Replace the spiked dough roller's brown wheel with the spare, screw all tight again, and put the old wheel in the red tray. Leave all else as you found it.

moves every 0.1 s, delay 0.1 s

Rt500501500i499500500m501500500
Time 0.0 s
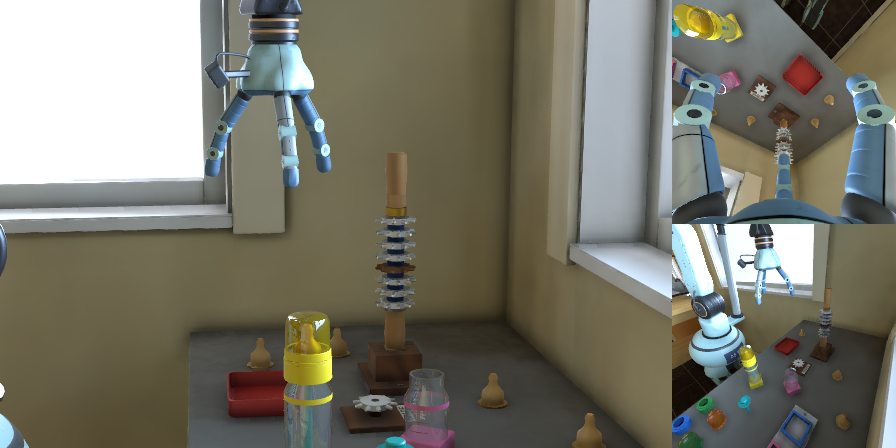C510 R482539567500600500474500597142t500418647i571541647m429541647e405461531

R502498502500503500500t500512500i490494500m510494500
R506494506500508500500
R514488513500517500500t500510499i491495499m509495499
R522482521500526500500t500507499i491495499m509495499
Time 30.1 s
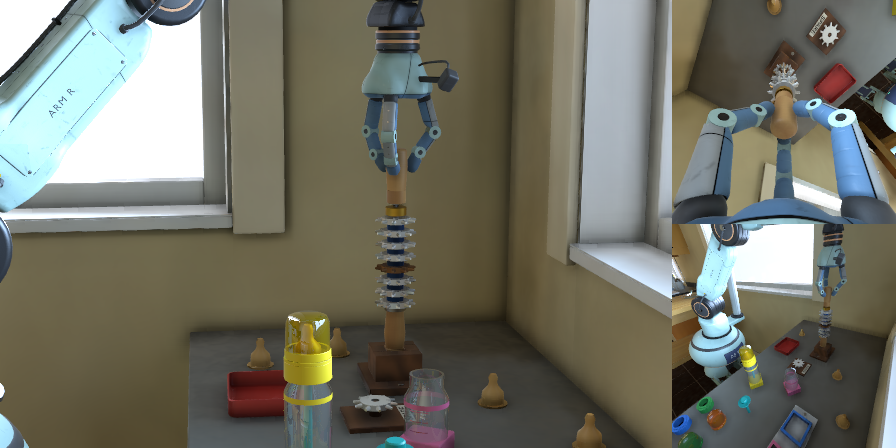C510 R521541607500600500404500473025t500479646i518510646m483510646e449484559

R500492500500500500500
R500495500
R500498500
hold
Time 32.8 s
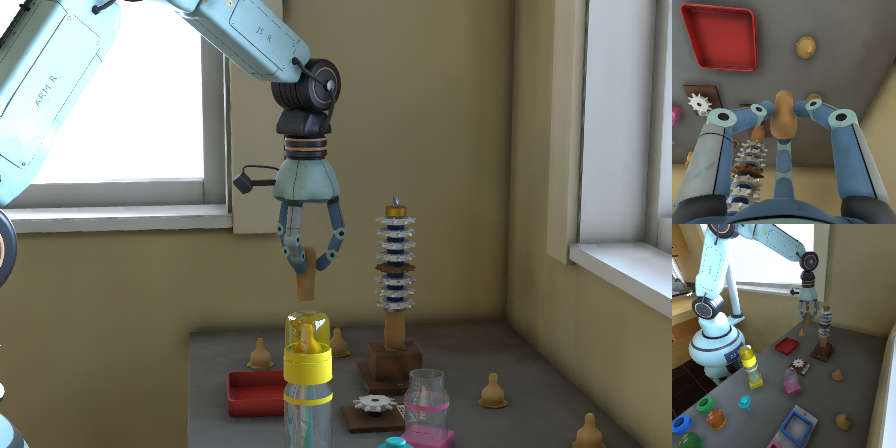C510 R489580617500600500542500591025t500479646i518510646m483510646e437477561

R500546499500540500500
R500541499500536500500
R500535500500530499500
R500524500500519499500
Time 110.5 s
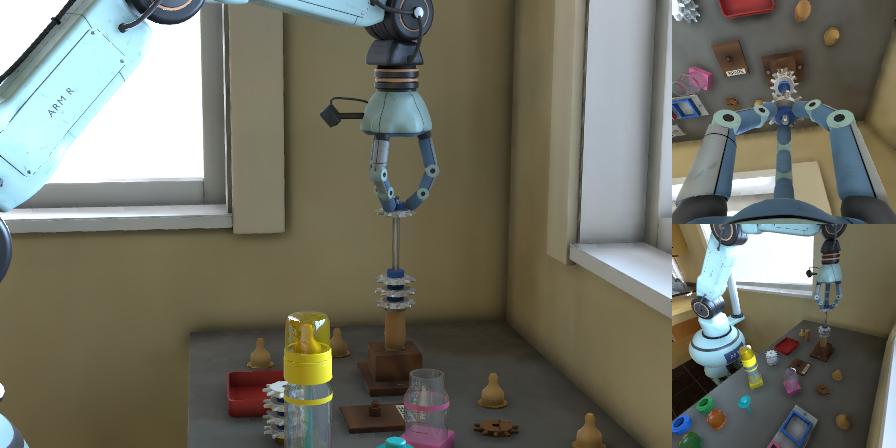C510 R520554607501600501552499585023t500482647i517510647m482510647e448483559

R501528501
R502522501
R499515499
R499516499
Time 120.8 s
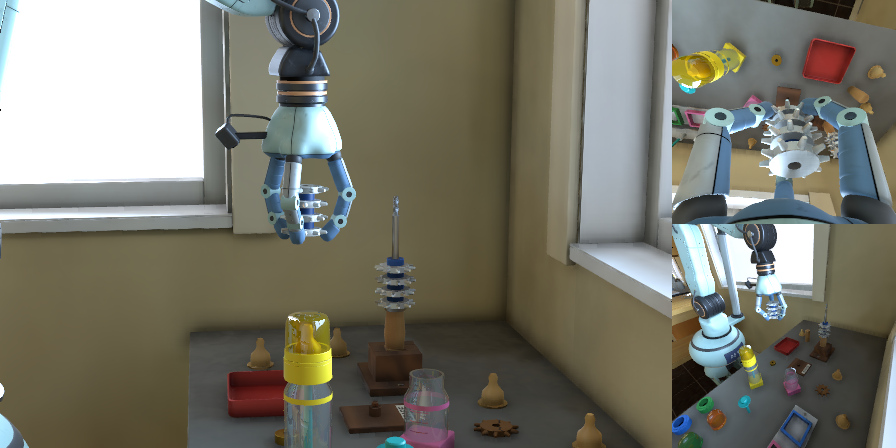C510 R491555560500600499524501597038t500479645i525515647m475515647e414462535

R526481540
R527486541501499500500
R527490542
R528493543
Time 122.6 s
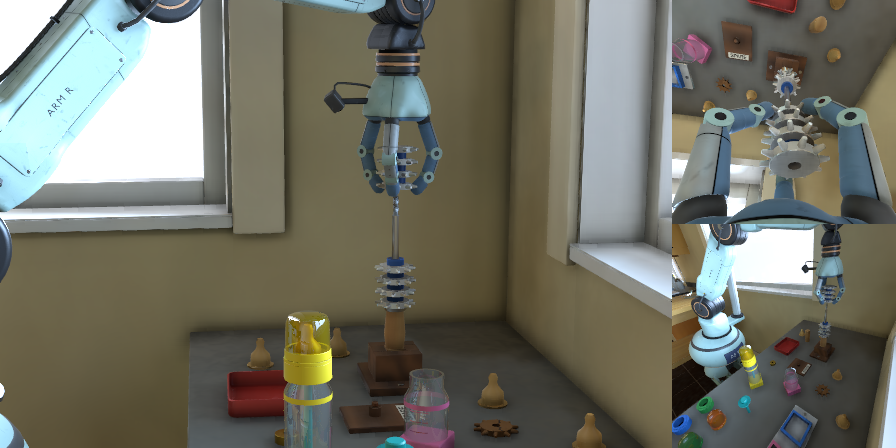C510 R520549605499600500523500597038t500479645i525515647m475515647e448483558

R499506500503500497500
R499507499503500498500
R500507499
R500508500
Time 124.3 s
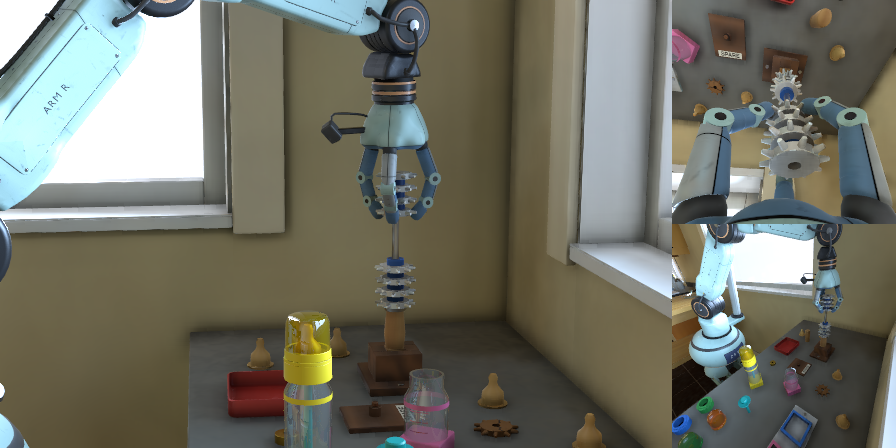C510 R520558605502600504523496597038t500479645i525515647m475515647e447481557

R500507500
R500507500
R500506500
R500505500
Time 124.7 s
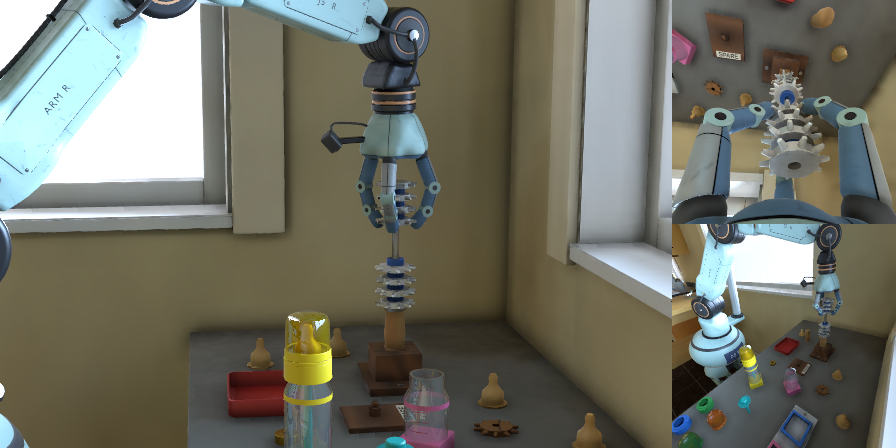C510 R520561605502600504523496597038t500479645i525515647m475515647e447482557

R500503500
hold
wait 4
R500502500
R500505500
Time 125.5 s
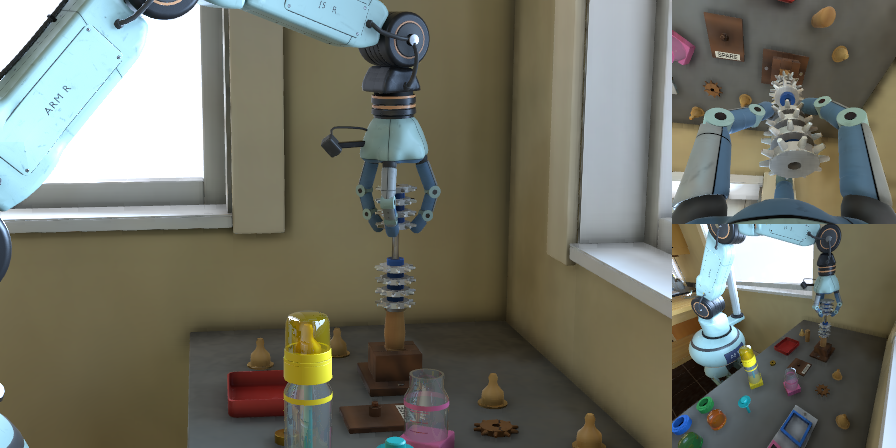C510 R520562605502600504523496597038t500479645i525515647m475515647e448482557

R500507500
R500508500
R500511499
R500514499
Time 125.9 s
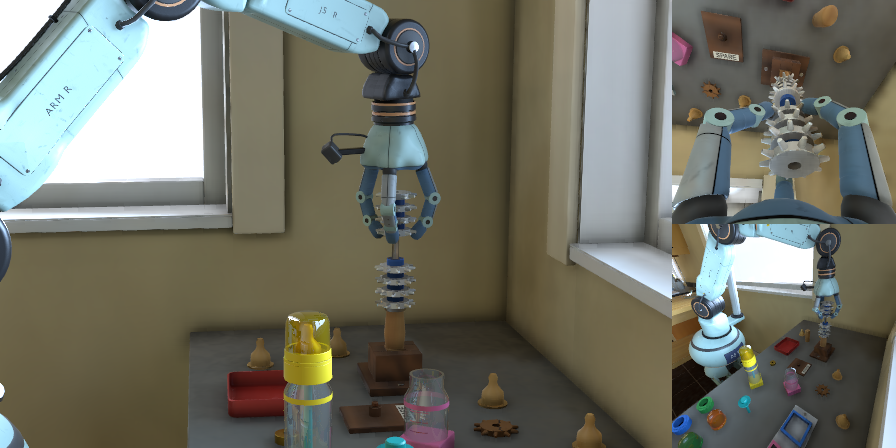C510 R520565605502600504523496597038t500479645i525515647m475515647e448482557

R500515500
R500514500
R500511500
R500507500
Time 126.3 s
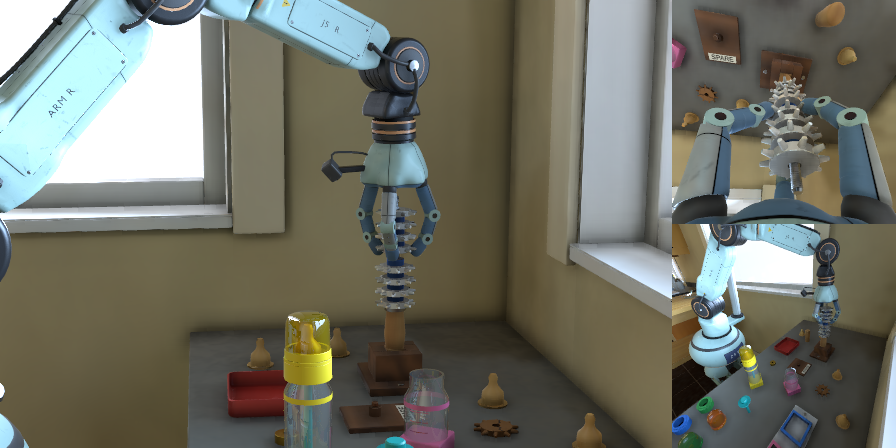C510 R520571605502600504523496597038t500479645i525515647m475515647e449484558

R500503500
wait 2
Rt500499501i497499499m503499499
Rt500500501i499500500m501500500
Rt500498500i502501500m498501500
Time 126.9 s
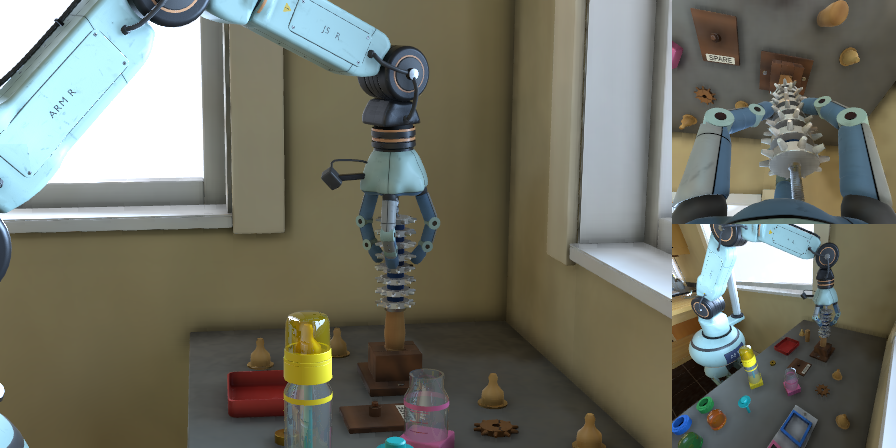C510 R520573605502600504523496597039t500478646i526515647m474515647e450484558

Rt500496499i504502500m496502500
Rt500486500i509505500m491505500
Rt500481501i516509499m485509499
Ri513507499m491505499
Rt500491501i504502500m496502500
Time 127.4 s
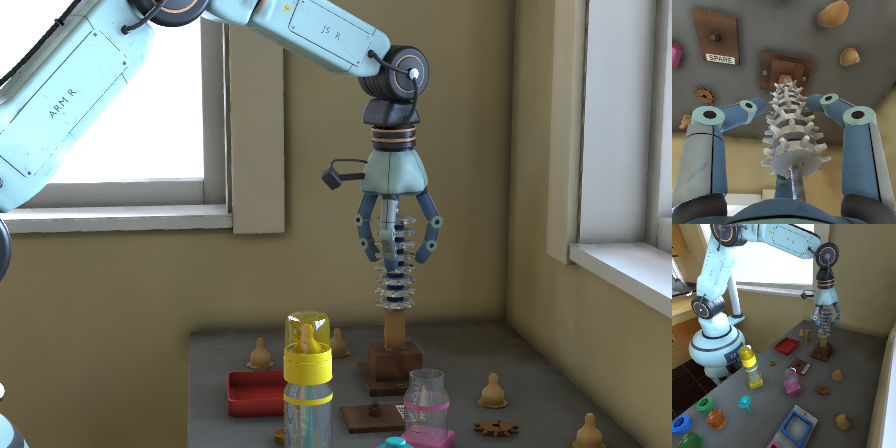C510 R520573605502600504523496597061t500465646i534520647m465520647e450484558

hold
Rm501499500
hold
hold
R500499503498500501500
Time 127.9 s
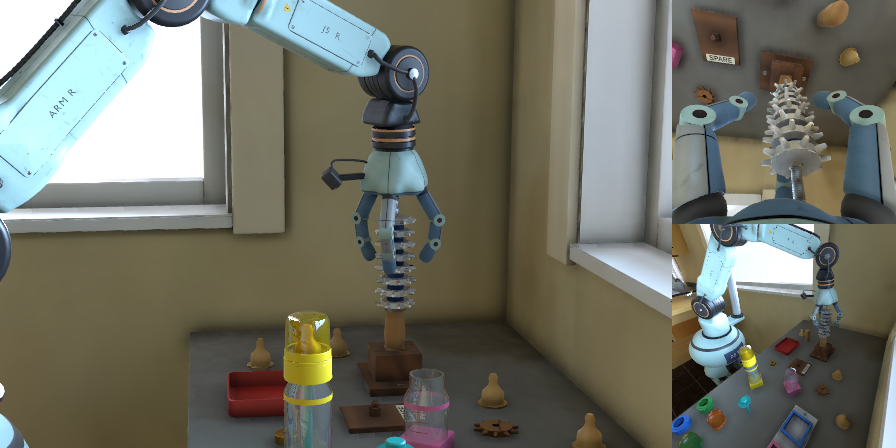C510 R520573605502600504523496597072t500456647i539522647m462522646e450484558

R501496506496500502500
R501487505
R501476501
R500465499
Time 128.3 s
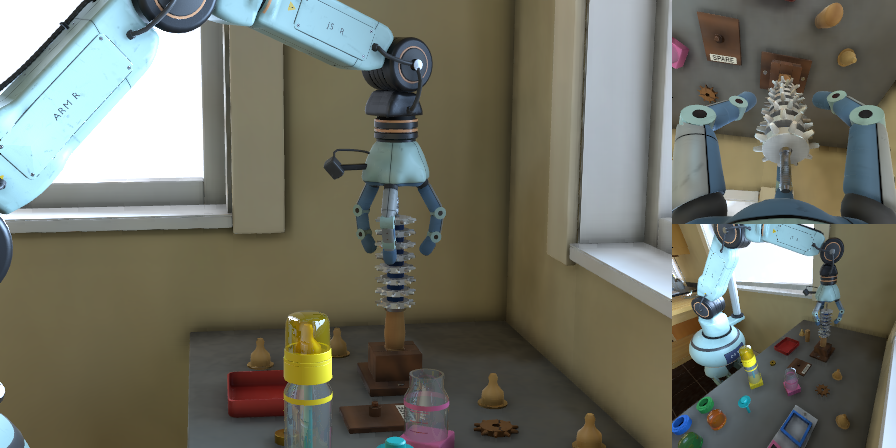C510 R521569607501600500523500597072t500456647i538522647m462522646e451486560

R500459500
R500458501
R499461499
R496470493
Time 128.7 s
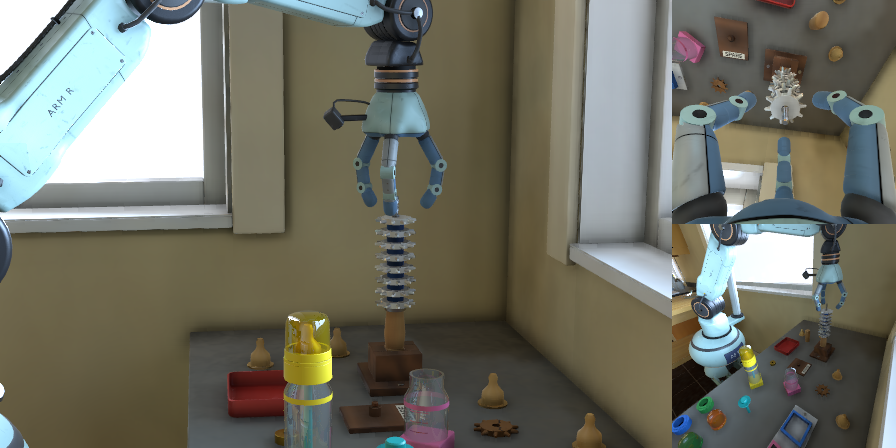C510 R521552607501600500523499597072t500456647i538522647m462522646e448483559

R491481486
R483491474
R477497464
R473500458
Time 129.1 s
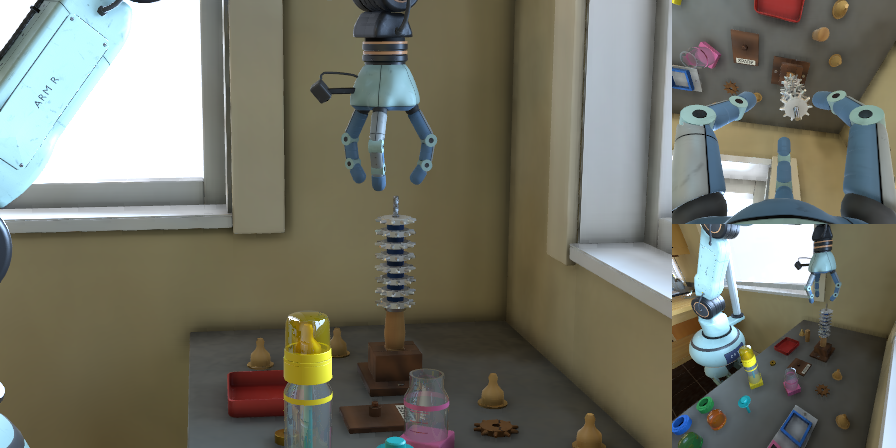C510 R515545598501600501523499597072t500456647i538522647m462522646e443478554

R471502456
R471505456
R471508456
R472512456
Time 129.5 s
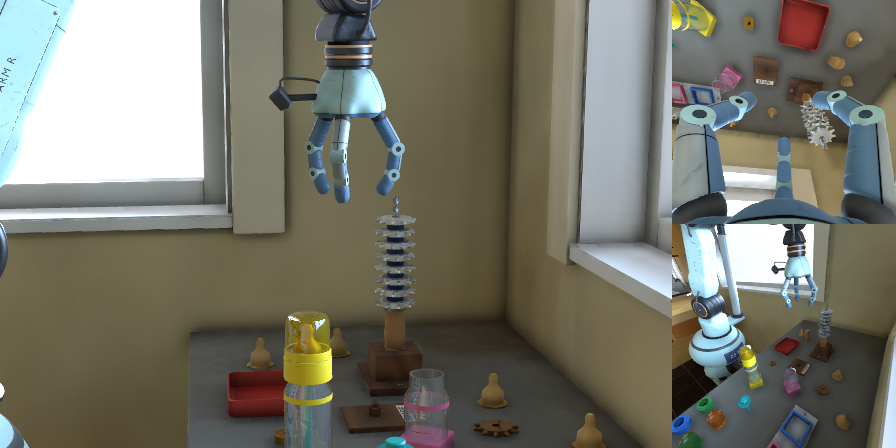C510 R503547579501600501523499597072t500456647i538522647m462522646e428468542

R473516458
R475523460
R477529464
R481537471
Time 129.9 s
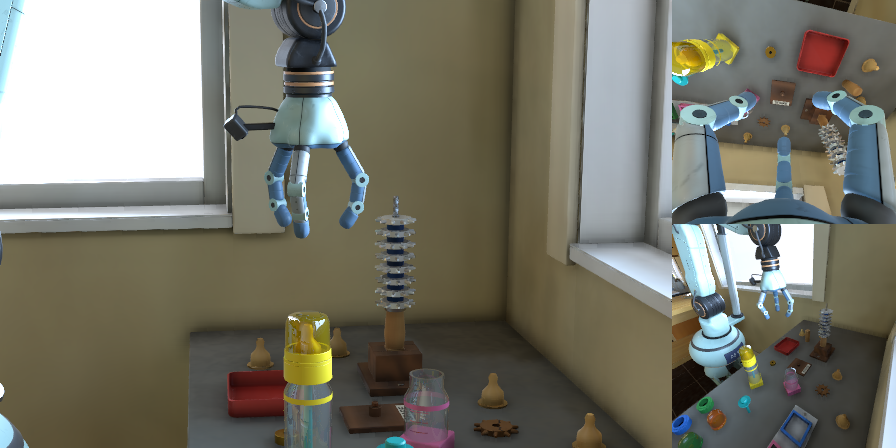C510 R491555561501600501523499597072t500456647i538522647m462522646e415463535

R485544477
R490549484
R495551491
R498553496
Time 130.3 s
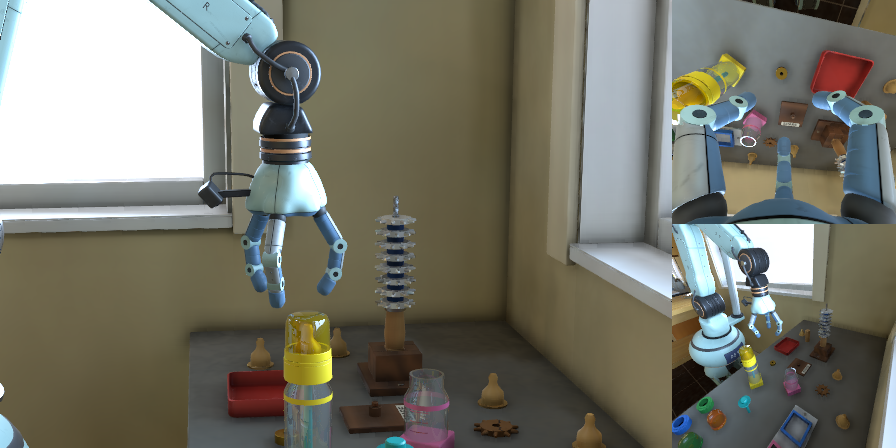C510 R485575552500600501523499597072t500456647i538522647m462522646e415463535

R499552499
R499551500
R500547500
R500536499
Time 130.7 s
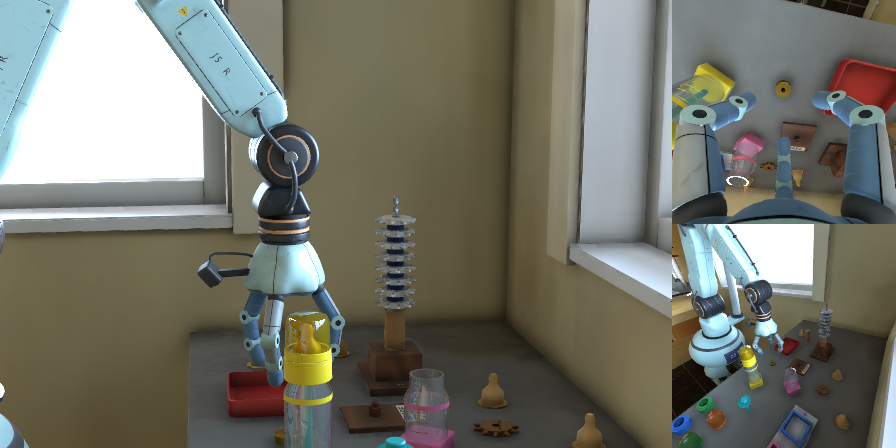C510 R485598552500600500523500597072t500456647i538522647m462522646e430468538

R500523499
R499510500
R499503500
hold
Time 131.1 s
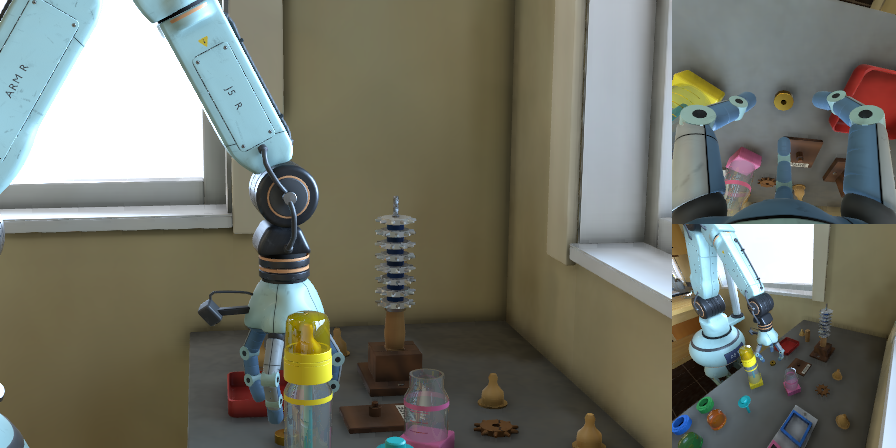C510 R485606552500600501523499597072t500456647i538522647m462522646e438472540

hold
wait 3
R500505501t500512500i490494500m510494500
R501511501499500500500
R501517500t500512500i490494500m510494500
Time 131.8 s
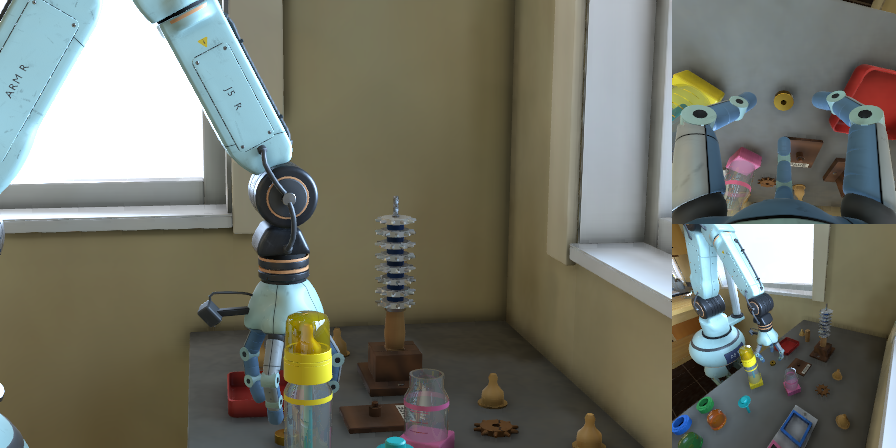C510 R485607552501600501523499597067t500459647i536521647m464521646e439472540

R500520500t500502499i497498499m503498499
R499517499t500506498i492496498m507496498
R500511500t500501500i498499500m501499500
R500505500t500505499i494497499m505497499
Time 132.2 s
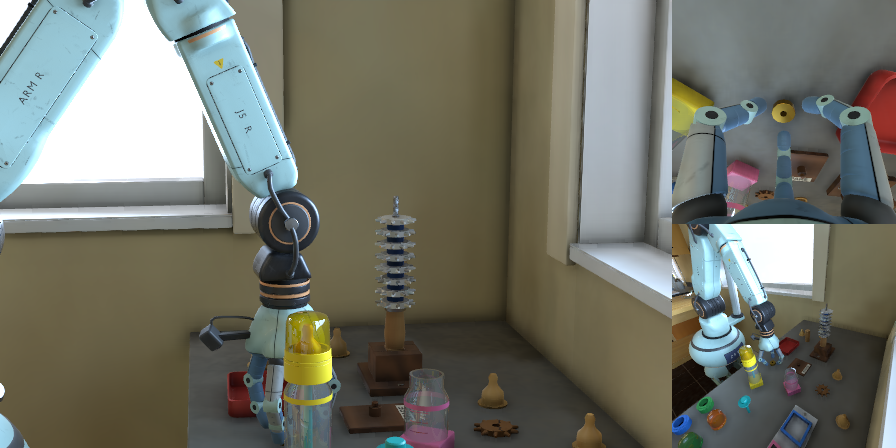C510 R485615552500600500523500597045t500470646i527516646m473515646e445476542

Rt500500501i499499501m501500501
Rt500502500i497498500m503498500
Rt500498501i501501501m498501501
Rt500504501i497498501m503498501
hold
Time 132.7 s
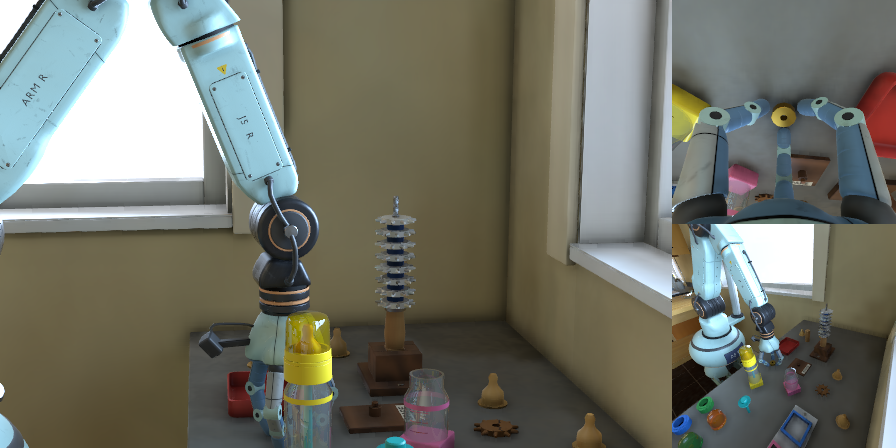C510 R485616552500600500523500597038t500473646i523513646m477513646e446477542

Rt500505500i496497500m504498500
Rt500506500i495497500m505497500
Rt500506500i495497500m505497500
Rt500505500i495497500m504497500
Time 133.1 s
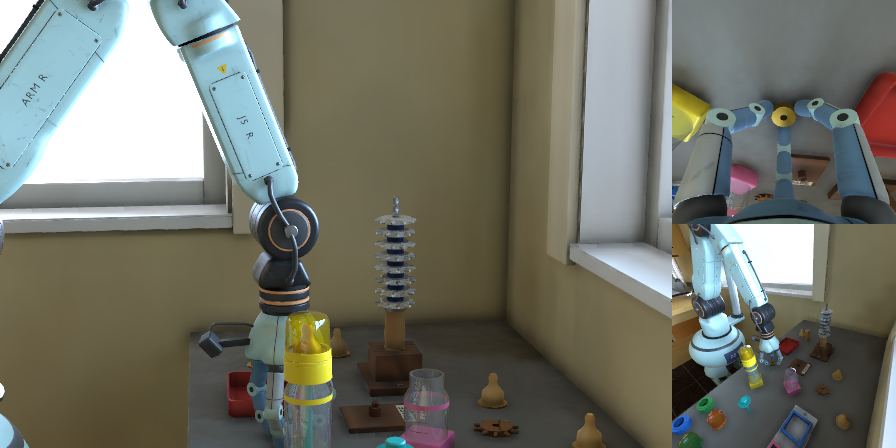C510 R485616552500600500523500597028t500478647i519511647m480511647e446477542

Rt500502499i497498499m503499499
Rt500505497i492496496m507496496
Rt500509496i489493494m511494494
Ri489494494m510494495
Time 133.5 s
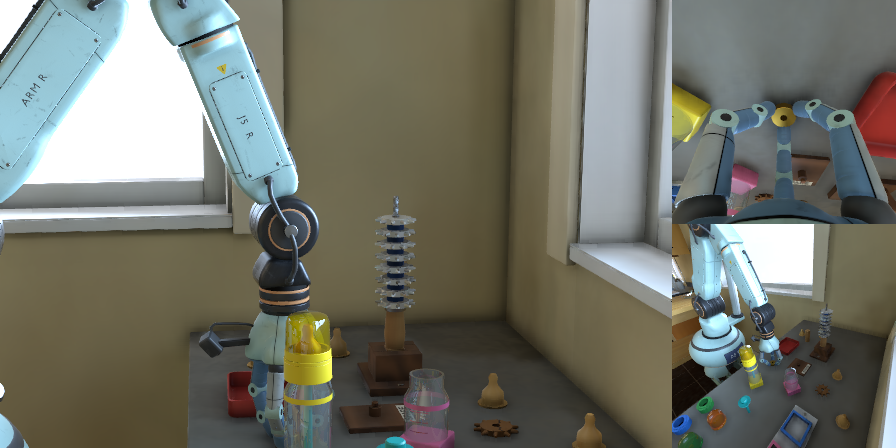C510 R485616552500600500523500597024t500480647i517510647m482510647e446477542

Ri490494495
hold
hold
R500492500500497500500
R500483500500493500500
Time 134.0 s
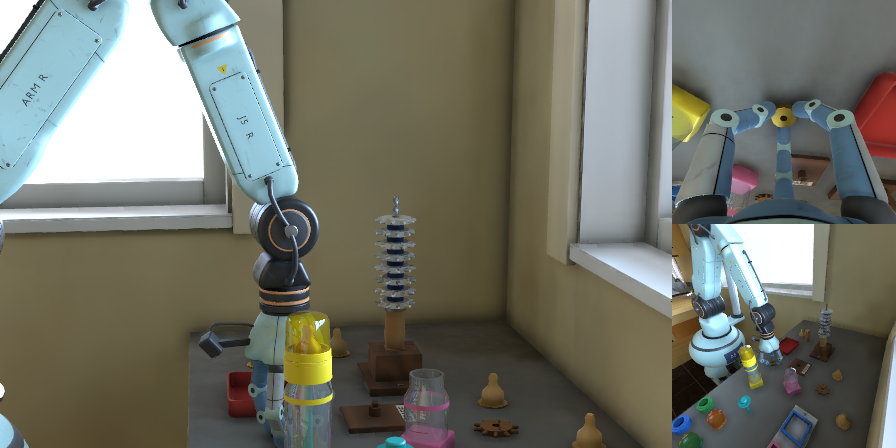C510 R485616552500600500523500597024t500481647i517510647m482510646e446477542

R500470500500486500500
R500458500500480501500
R500449500500477501500
R500447501500476500500
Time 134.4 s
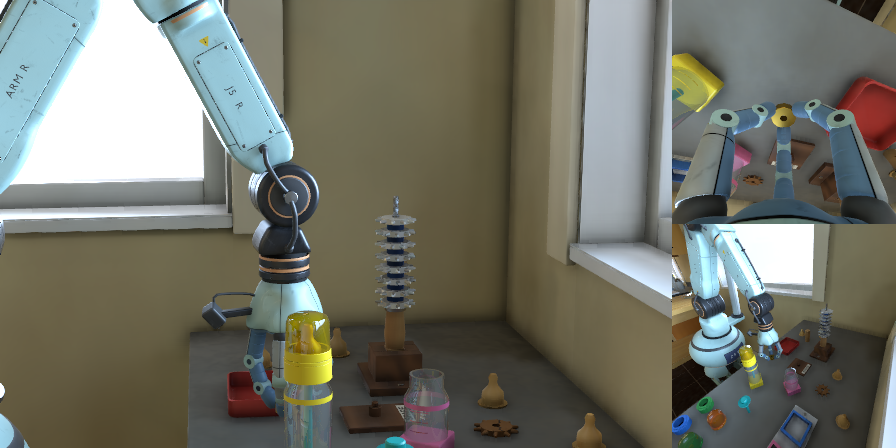C510 R485604552500600500503500600024t500481647i517510647m482510646e436471540

R501448501500475500500
R501446501500474500500
R503448504500475500500
R506448508500474501500
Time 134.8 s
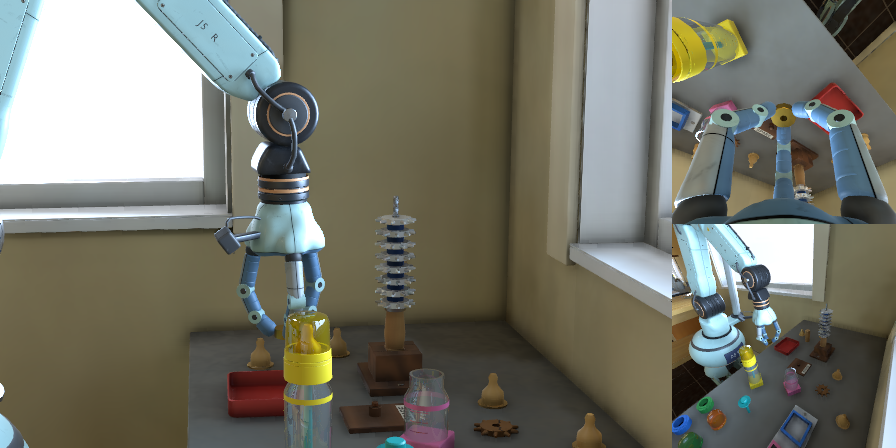C510 R485581552501600500466500594024t500481647i517510647m482510646e419464536

R510452515500473501500
R514456522500472500500
R519462529500472500500
R523469535500473500500
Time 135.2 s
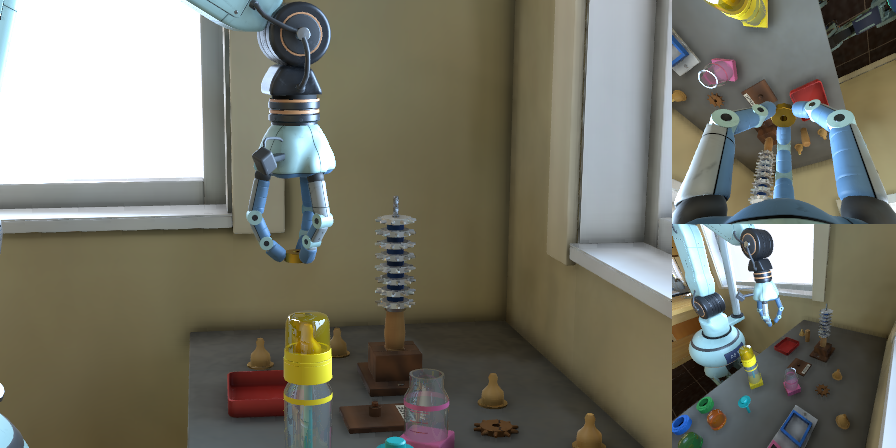C510 R489559558501600500432500573024t500481647i517510647m482510646e413462534

R526477540500474500500
R528484542500475500500
R528488543501475500500
R528492543501476500500
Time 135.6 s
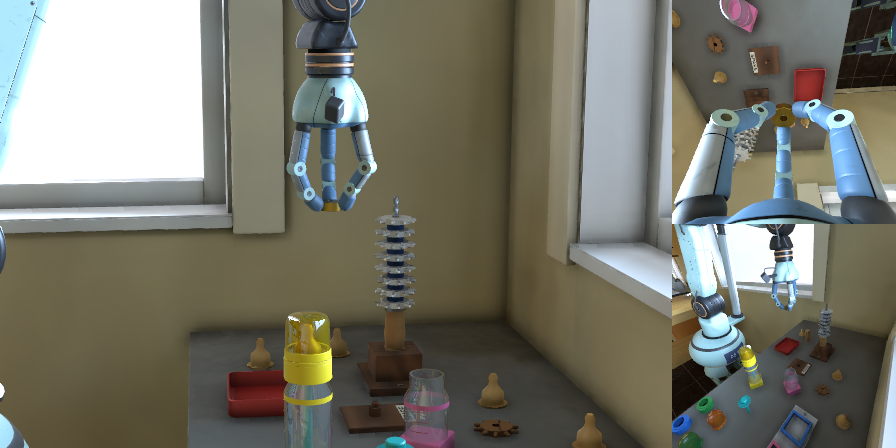C510 R500548574500600499409501540024t500481647i517510647m482510646e424466539

R529495544501475500500
R528498543500476500500
R527500542500477500500
R526501540501478499500
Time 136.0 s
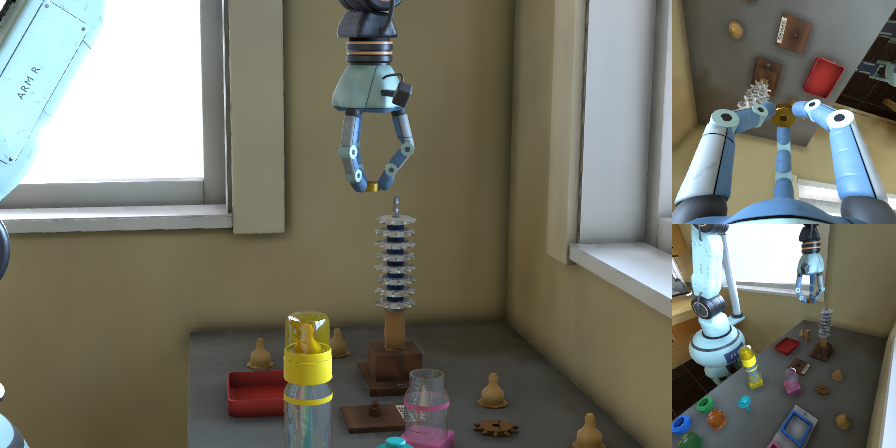C510 R512545593500600499400500504024t500481647i517510647m482510646e438474550

R519503529501483499500
R511503516501489500500
R505502507
hold
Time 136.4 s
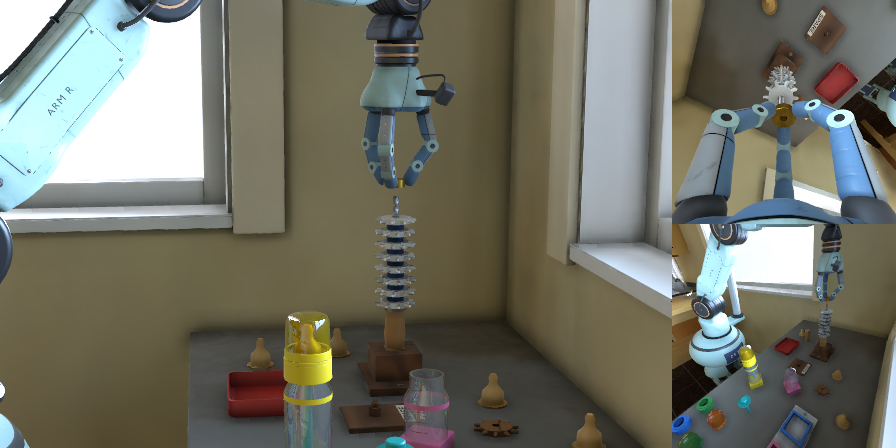C510 R520546606500600500402499478024t500481647i517510647m482510646e449483559

R500500500500500499500
hold
hold
hold
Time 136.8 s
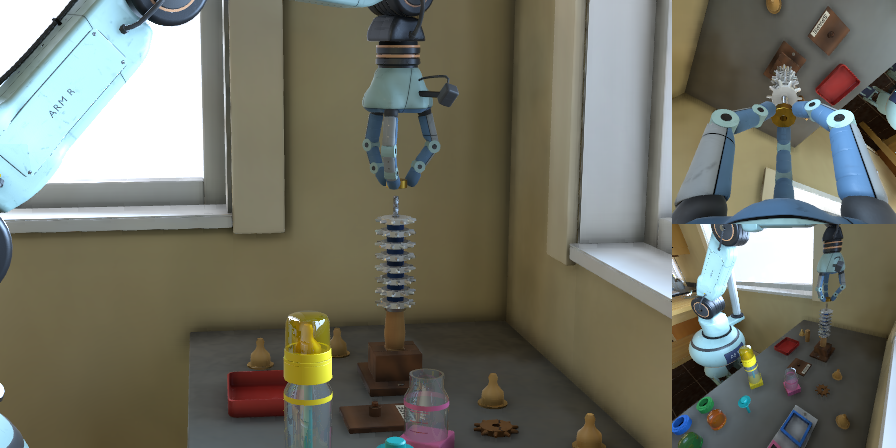C510 R521546607500600500403500477024t500481647i517510647m482510646e449484559

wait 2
R499502499
R499505499
R500506499
R500506500
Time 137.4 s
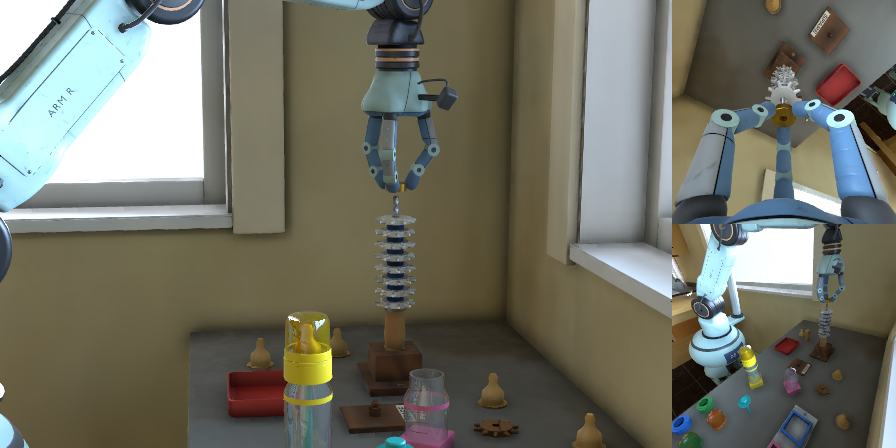C510 R521547607500600500403500477024t500481647i517510647m482510646e448483559

R500506500
R500505500
hold
hold
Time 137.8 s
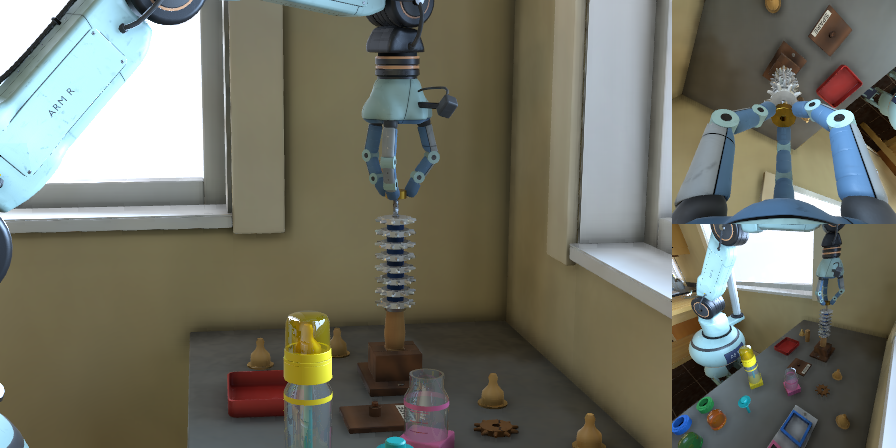C510 R521550607500600500403500477024t500481647i517510647m482510646e449483559

hold
R500506500
R499512500
R499511500
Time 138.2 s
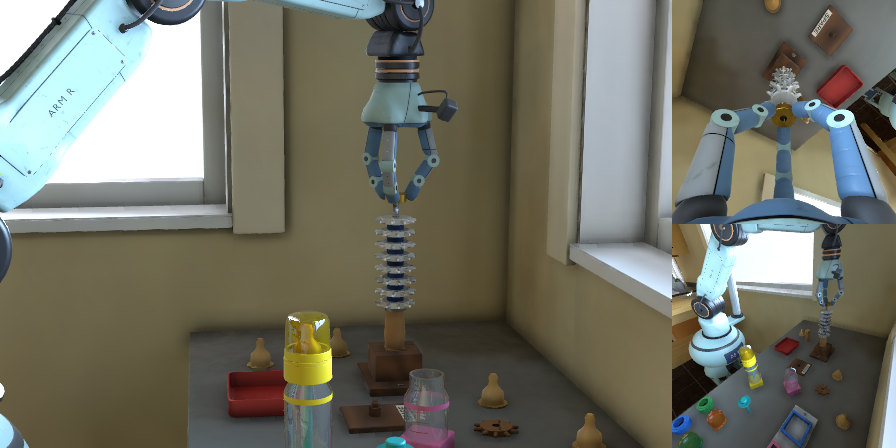C510 R521552607500600500403500477024t500481647i517510647m482510646e449483559

R500507500
R500504500
hold
hold
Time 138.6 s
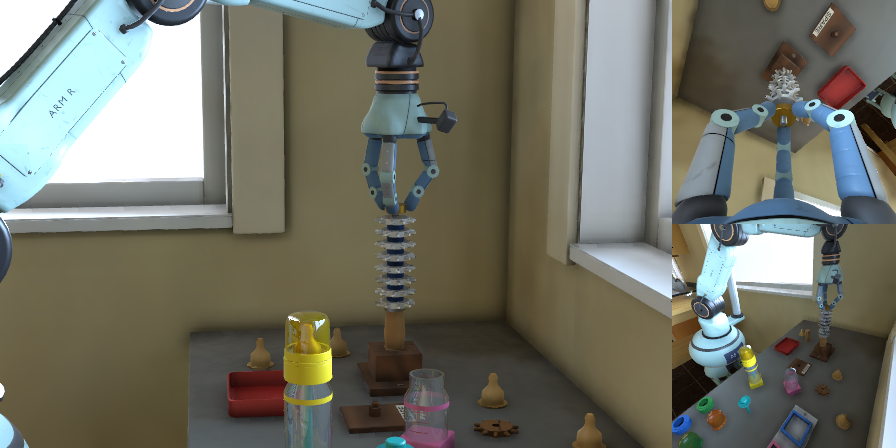C510 R521555607500600500403500477024t500481647i517510647m482510646e449484559

R500500500500524500500t500508496i490495495
R500500500500548500500
R500500500500557500500
R500500500500557500500
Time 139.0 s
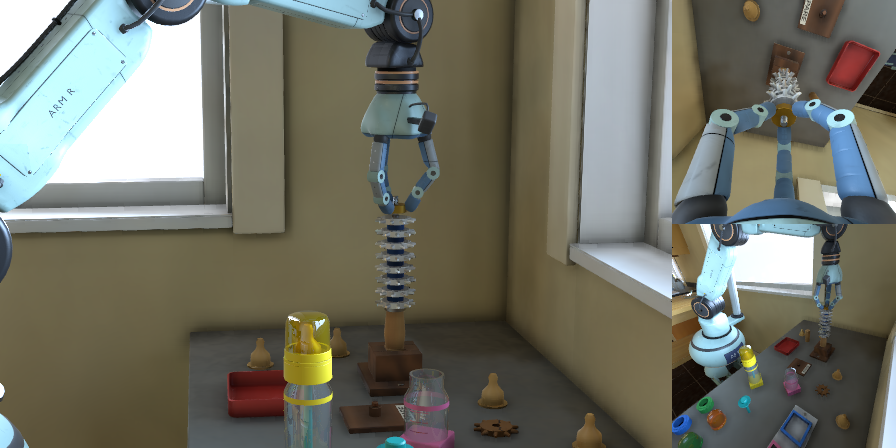C510 R521555607500600500402500522024t500481646i517510647m482511646e449484559

R500500500500558500500
R500500500500557500500
R500500500500558500500
R500500500500558500500
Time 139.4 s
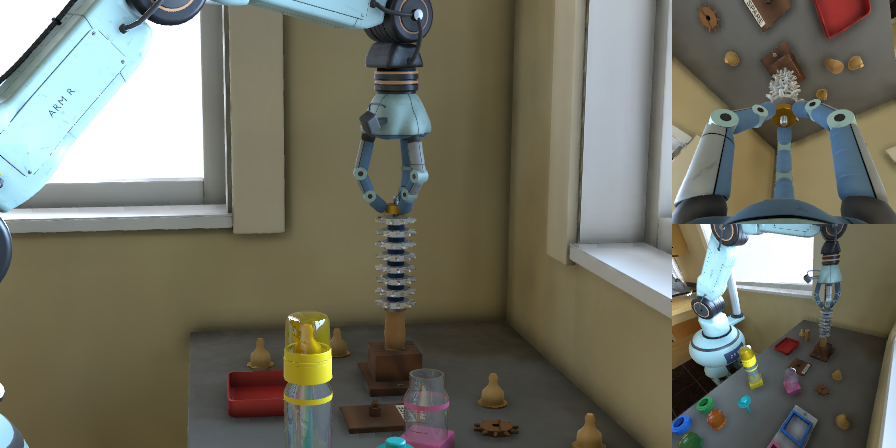C510 R521555607501600500454500589024t500481646i517510647m483511646e449484559

R500500500500557500500
R500500500500557500500
R500500500500557500500
R500500500500557500500
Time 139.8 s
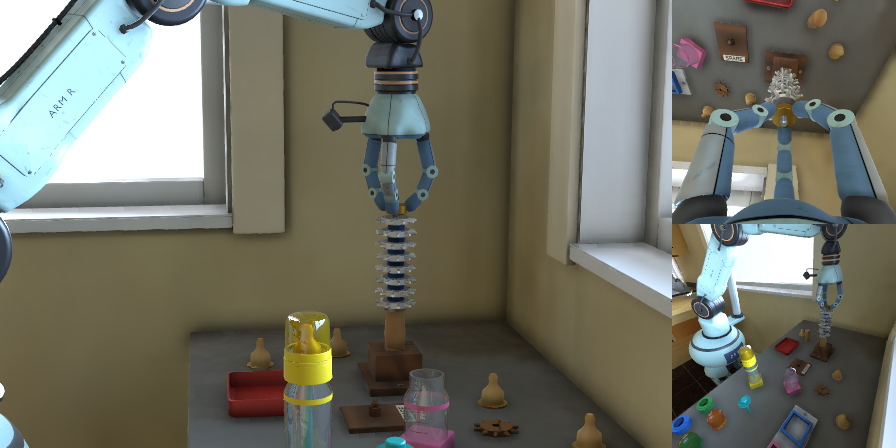C510 R520555607501600499538500593024t500481646i518510647m483511646e449484559

R500500500500558500500i489496495m509493495
R500500500500557500500
R500500500500557500500
R500500499500557500500
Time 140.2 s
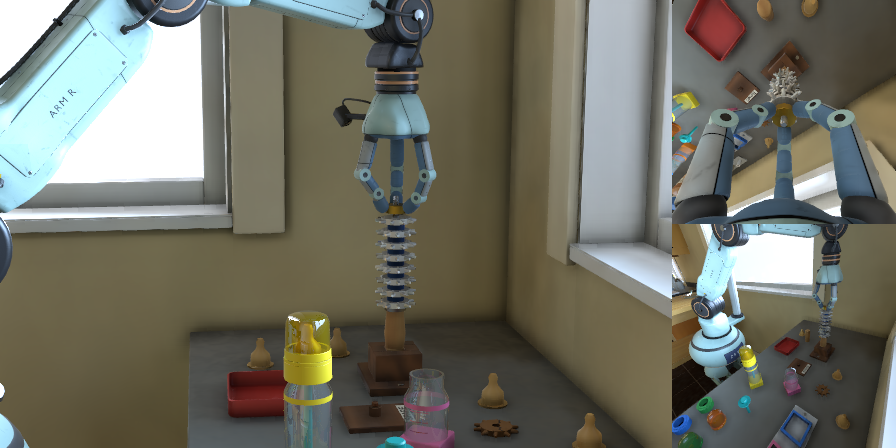C510 R520555607500600499595500531024t500481646i517510647m482511646e449484559

R500500499500558500500
R500500500500558500500
R500500500500558500500
R500500500500557500500
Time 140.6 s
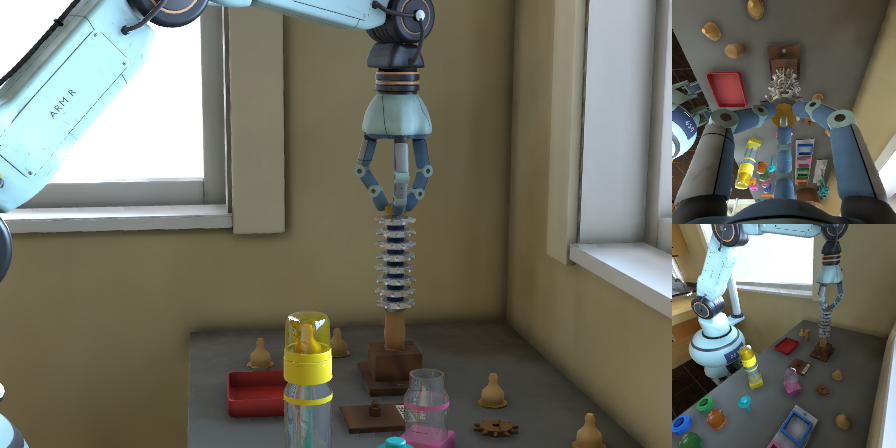C510 R520555607500600499585500448024t500481646i517510647m482511646e449484559

R500500500500557500500
R500500500500557500500
R500500500500557500500
R500500500500558500500
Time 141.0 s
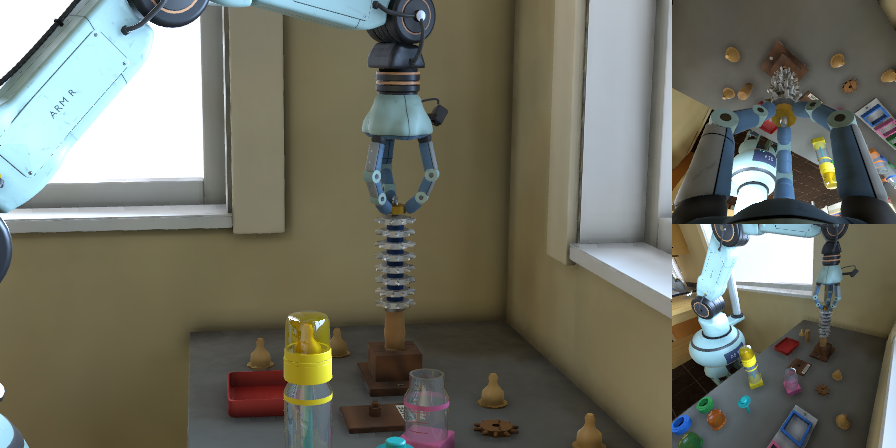C510 R521555607499600500516500401024t500481646i517510647m482510646e449484559

R500500500499558500500
R500500500499554500500
R500500500500533500500
R500500500500513500500
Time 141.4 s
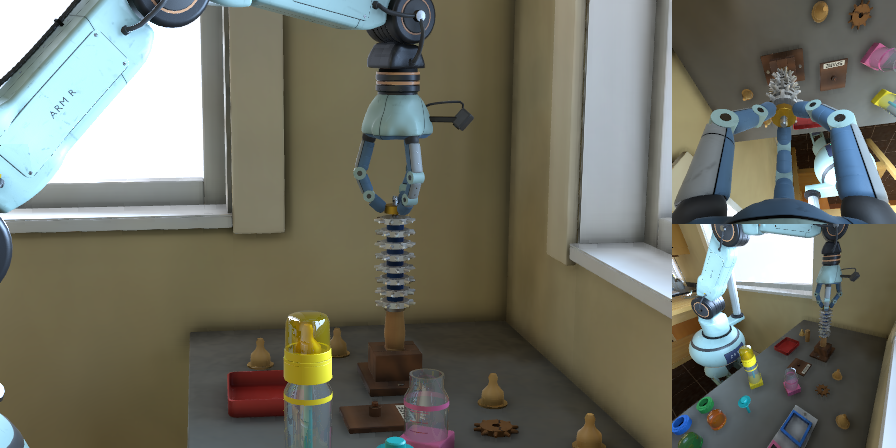C510 R521555607499600500441500420024t500481646i517510647m482510646e449484559

hold
hold
Rt500506498i492497497m507494497
R500500500500495500500t500502499i497499499m502498499
R500500500500475500500t500499500i501501500m499501500
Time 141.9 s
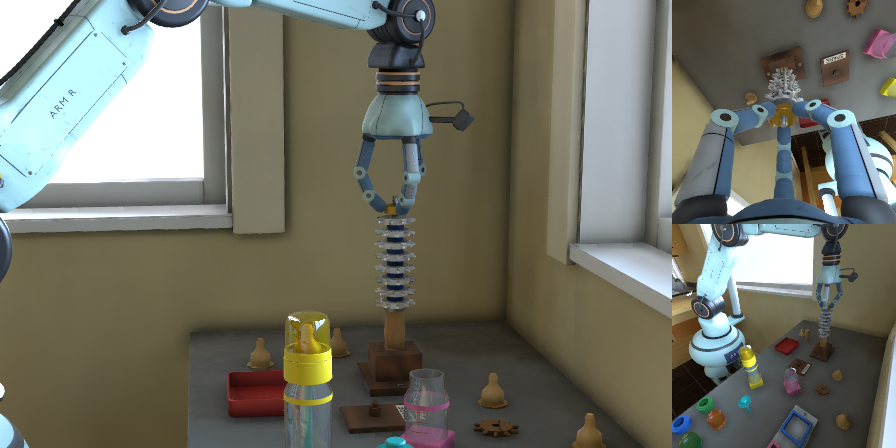C510 R521555607499600500437500423024t500481646i517510647m482510646e449484559

R500500500500455500500t500497500i503501500m498502500
R500500500500444500500t500495500i505502500m497503500
R500500500501442500500t500493500i506503500m495504500
R499501500501443500500t500495500m497502500
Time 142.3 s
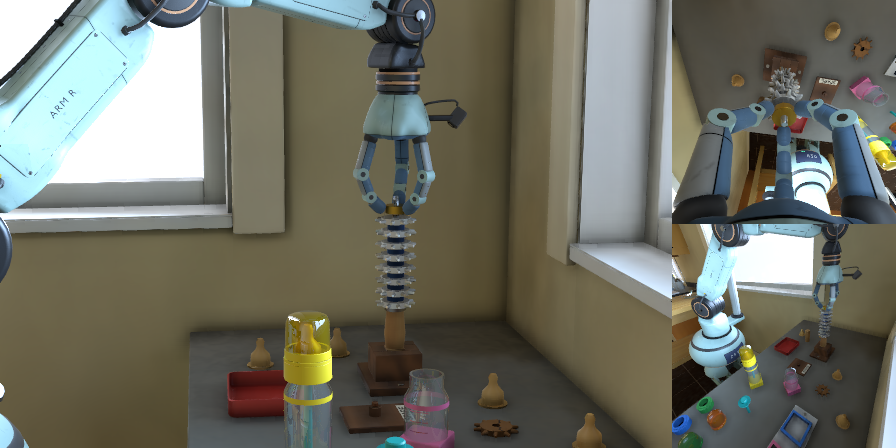C510 R521555607500600500489500401030t500477647i520512647m479512647e449484559

R500501499500442500500i502501500
R500500500500442500500i501500500
R500500500500443500500
R500500500500442500500
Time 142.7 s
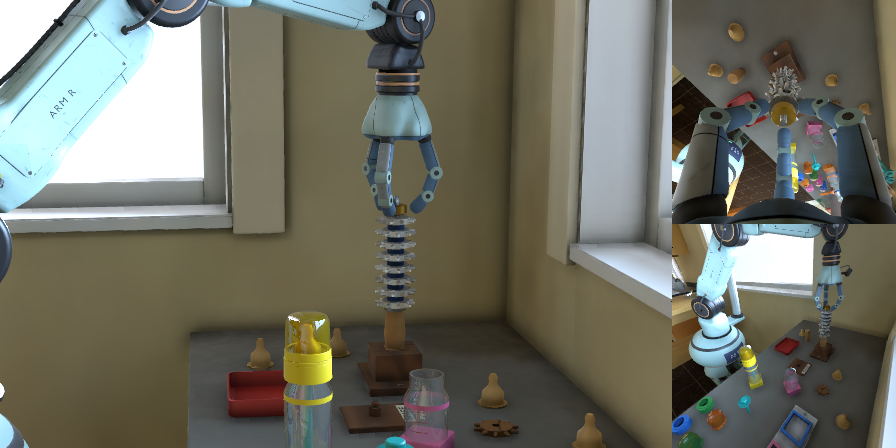C510 R521555607500600500568500427039t500472647i524514647m476514647e449484559

R500500500500442500500
R500501500500443500500
R500501500500442500500
R500500500500442500500
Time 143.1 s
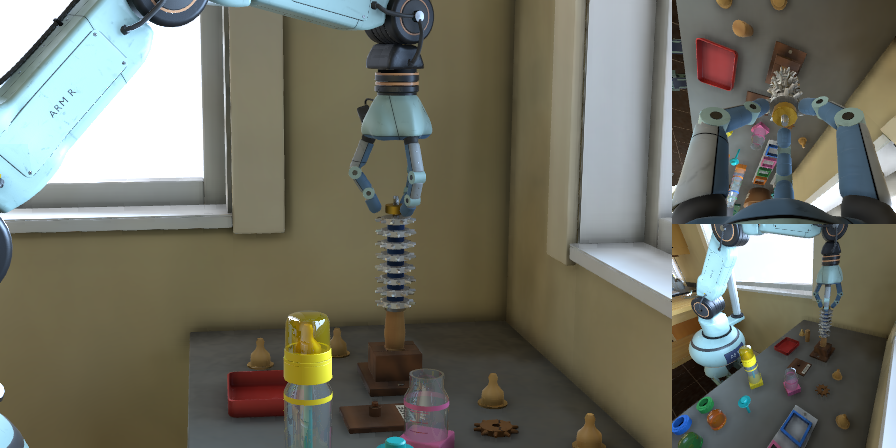C510 R521555607500600499600500505039t500472647i524514647m476514647e449484559

R500500500500443500500
R500500500500442500500
R500500500500443500500
R500500500500442500500
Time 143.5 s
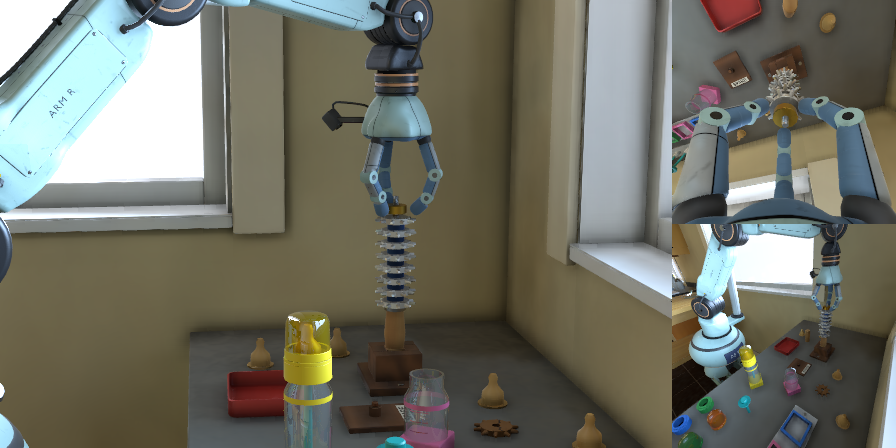C510 R521555607501600500561500579039t500472647i524514647m476514647e449484559

R500500500500442500500
R500500500500443500500
R500501500500442500500
R500501500500443500500
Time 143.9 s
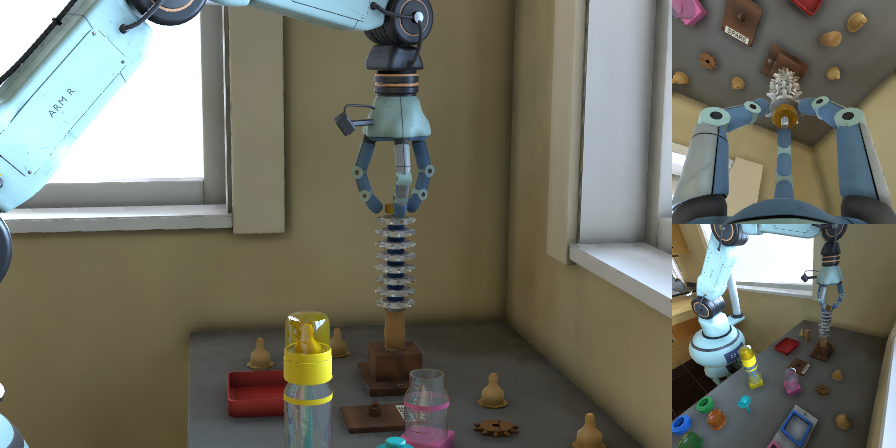C510 R521555607501600500478500597039t500472647i524514647m476514647e449484559

R500500500500442500500
R500500500500443500500
R500500500500442500500
R500501500500441500500
